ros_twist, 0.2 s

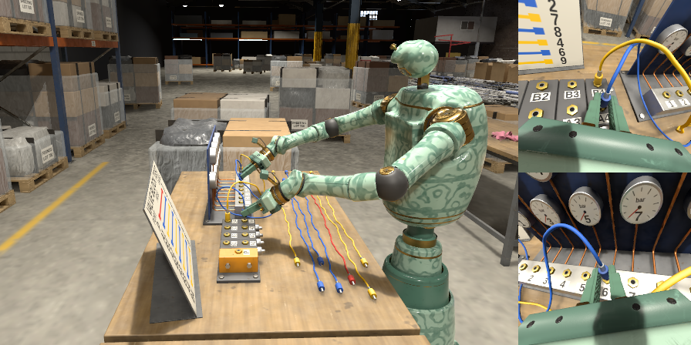R 692 -249 98, 77 29 -56, 35 -94 0, 16. L 678 174 97, 79 -28 -55, -32 -95 2, 15. Base. Camera 688 1447 610, -4 -96 -28, -100 4 1

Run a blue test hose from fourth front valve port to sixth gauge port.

right_twist: {linear: {x: -0.002, y: -0.001, z: -0.017}, angular: {x: 0.00, y: 0.00, z: 0.00}}
right_gripper: {position: 0.000}
left_twist: {linear: {x: 0.001, y: -0.001, z: -0.018}, angular: {x: 0.00, y: 0.00, z: 0.00}}
left_gripper: {position: 0.000}
cmd_vel: {linear: {x: 0.000, y: 0.000}, angular: {z: 0.00}}
